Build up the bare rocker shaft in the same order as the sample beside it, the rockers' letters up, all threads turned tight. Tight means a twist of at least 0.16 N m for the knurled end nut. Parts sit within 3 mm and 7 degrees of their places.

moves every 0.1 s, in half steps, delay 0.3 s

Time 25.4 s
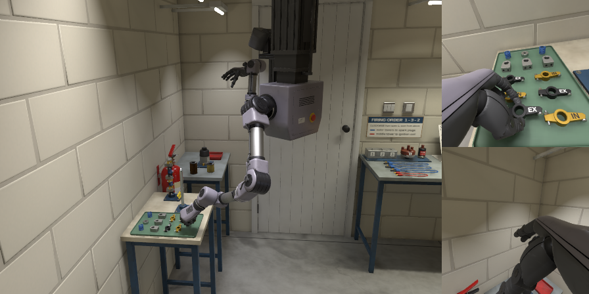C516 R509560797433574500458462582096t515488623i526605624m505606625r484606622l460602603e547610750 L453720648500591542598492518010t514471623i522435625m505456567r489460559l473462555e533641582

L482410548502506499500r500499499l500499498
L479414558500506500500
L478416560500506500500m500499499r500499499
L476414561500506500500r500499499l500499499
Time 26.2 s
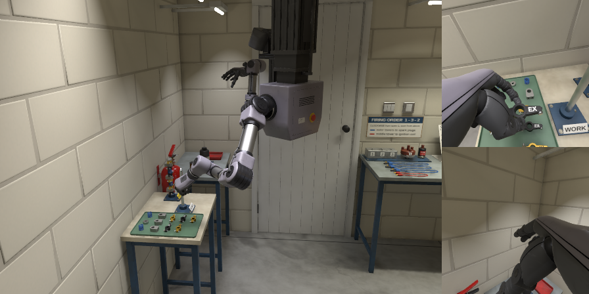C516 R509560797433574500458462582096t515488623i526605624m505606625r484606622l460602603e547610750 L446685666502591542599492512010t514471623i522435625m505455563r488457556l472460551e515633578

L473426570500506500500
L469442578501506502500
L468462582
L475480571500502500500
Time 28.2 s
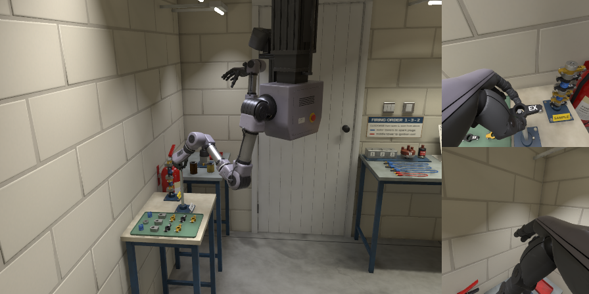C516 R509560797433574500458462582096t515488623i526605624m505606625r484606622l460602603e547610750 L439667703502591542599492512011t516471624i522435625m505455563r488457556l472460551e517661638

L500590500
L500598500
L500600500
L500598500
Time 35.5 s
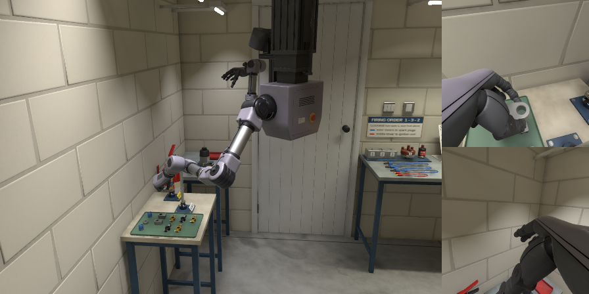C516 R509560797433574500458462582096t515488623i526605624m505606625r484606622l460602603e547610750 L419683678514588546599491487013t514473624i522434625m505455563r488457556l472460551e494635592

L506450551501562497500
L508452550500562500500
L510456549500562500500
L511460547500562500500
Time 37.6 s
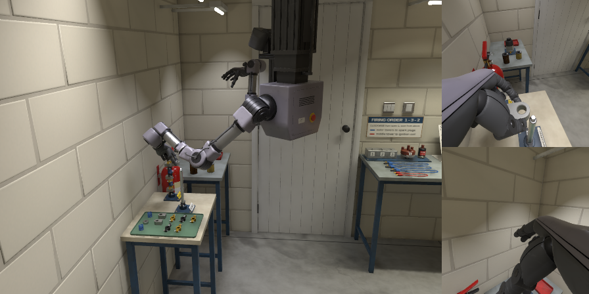C516 R509560797433574500458462582096t515488623i526605624m505606625r484606622l460602603e547610750 L431661706548588494504490401014t515474624i522434625m505455563r488457556l472460551e472635641

L530506488504500505500
L532512487502502506500
L519514494
L508520499
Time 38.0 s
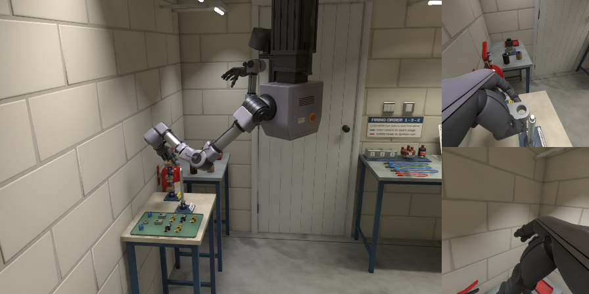C516 R509560797433574500458462582096t515488623i526605624m505606625r484606622l460602603e547610750 L434662705546589495505492400014t515474624i522434625m505455563r488457556l472460551e474637636

L502526499
L499534498
L500544500
L500568500
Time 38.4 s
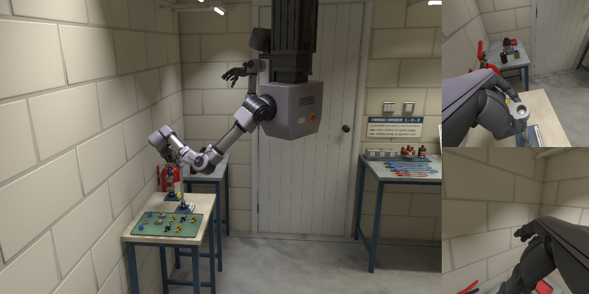C516 R509560797433574500458462582096t515488623i526605624m505606625r484606622l460602603e547610750 L437665704545589495504492400014t515474624i522434625m505455563r488457556l472460551e476639634

L500586500
L500596500
L500600500
L500600500
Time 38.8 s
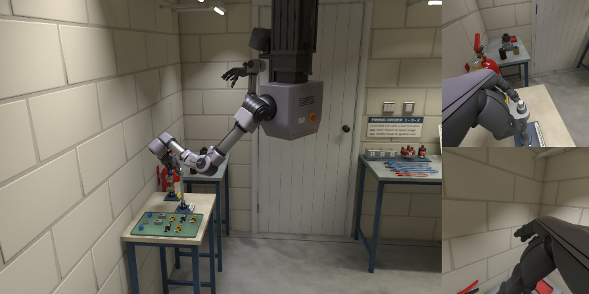C516 R509560797433574500458462582096t515488623i526605624m505606625r484606622l460602603e547610750 L437677704545589495504492400014t515474624i522434625m505455563r488457556l472460551e479641636

L500600500501498502500
L498594501
L500592500501500502500
L500570500
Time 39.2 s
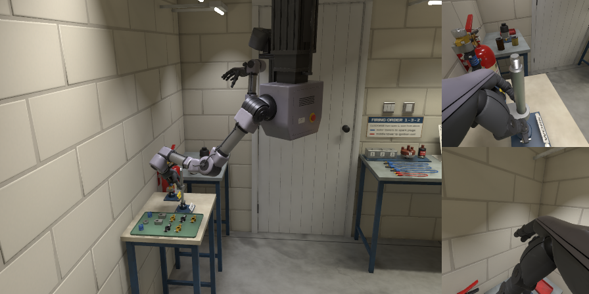C516 R509560797433574500458462582096t515488623i526605624m505606625r484606622l460602603e547610750 L437698704546589495504492400014t515474624i522434625m505455563r488457556l472460551e482645641

L500544500
L500520500
L500506500
hold
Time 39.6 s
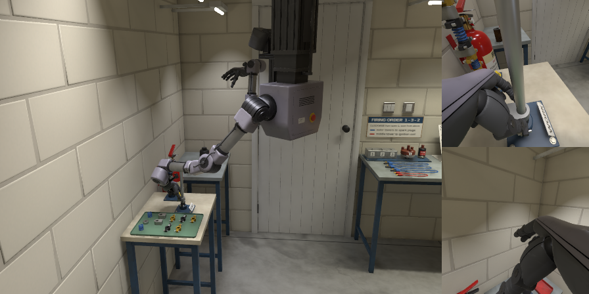C516 R509560797433574500458462582096t515488623i526605624m505606625r484606622l460602603e547610750 L437715704545589496504493400014t515474624i522434625m505455563r488457556l472460551e482644650

hold
L498502501t502488497i499512496
L498504501t501496499i500504499
Lt500501500i500499500
hold
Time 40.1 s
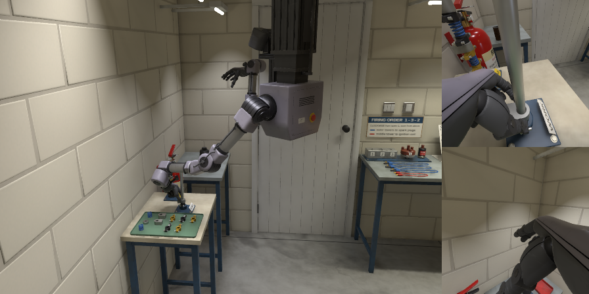C516 R509560797433574500458462582096t515488623i526605624m505606625r484606622l460602603e547610750 L437717704545589496504493400014t515474624i522434625m505455563r488457556l472460551e482643651

Lt500501500i500499500
hold
Lt500503500i500497500
L494498500500498500500t500507500i501493500m500501503r500501503l500501502
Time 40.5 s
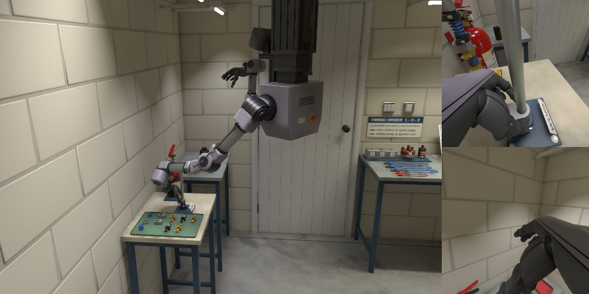C516 R509560797433574500458462582096t515488623i526605624m505606625r484606622l460602603e547610750 L437717705545589496504493400017t515476624i522432625m505455563r488457556l472460551e481643652

L477490501499492498500t500509500i501490500m500502507r500502506l500501504
L458482499499484496500t500508500m500502507r500502508l500501504
L452480482497472497500m500501507l500501505
L460488456497458497500m500500505r500500504l500501504
L485502429497450499500r500500502l500501504
L503510415500446500500m500499502r500500502
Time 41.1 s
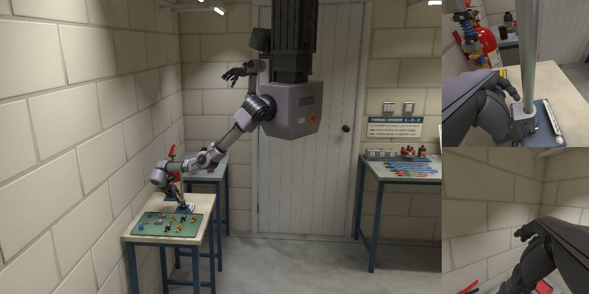C516 R509560797433574500458462582096t515488623i526605624m505606625r484606622l460602603e547610750 L432715705546589498510492401029t515484624i523423625m505457568r489459561l473461554e478640654

L517514406501444502500
L522516400501444502500
L525514403501444502500
L523516406501444502500
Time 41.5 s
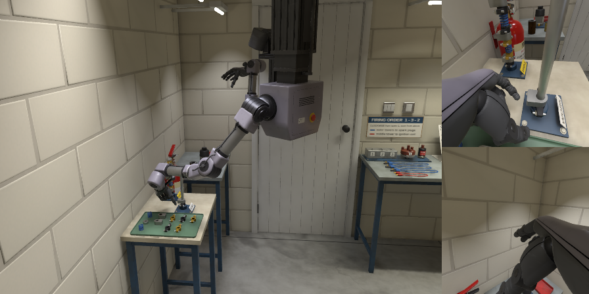C516 R509560797433574500458462582096t515488623i526605624m505606625r484606622l460602603e547610750 L427715693545588512542490410032t515486624i523422625m505457573r489460565l473462559e484646632

L523516410501444502500
L521514417500446500500
L520514420498444501500
L522514419498444501500
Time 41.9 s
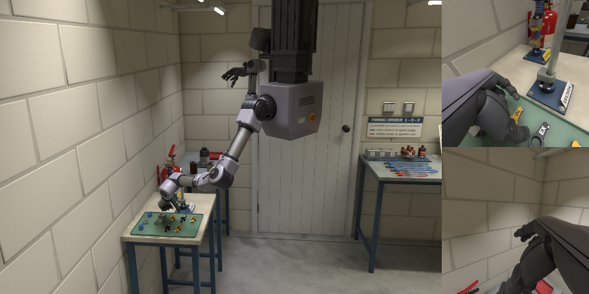C516 R509560797433574500458462582096t515488623i526605624m505606625r484606622l460602603e547610750 L432718672536589528575491435032t515486624i523422625m505456574r489460566l473462559e497644602

L524514420501442502500
L522514425499446503500
L519514437498454501500
L512510454500466500500
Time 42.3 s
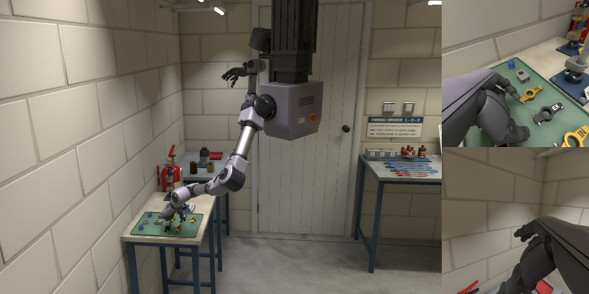C516 R509560797433574500458462582096t515488623i526605624m505606625r484606622l460602603e547610750 L436721655521590539595491470032t515486624i523422625m505456574r489460566l473462559e509639586

L504506475501480502500
hold
L500500500500498500500
L498500501
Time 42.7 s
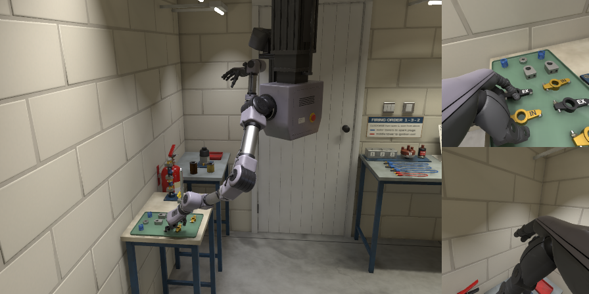C516 R509560797433574500458462582096t515488623i526605624m505606625r484606622l460602603e547610750 L439723642507590543600491502032t515486624i523422625m505456574r489460566l473462559e518638581

hold
L498502501t500498500i500501500
L500516506t500495500i500505500
L502530512t500491500i499508500
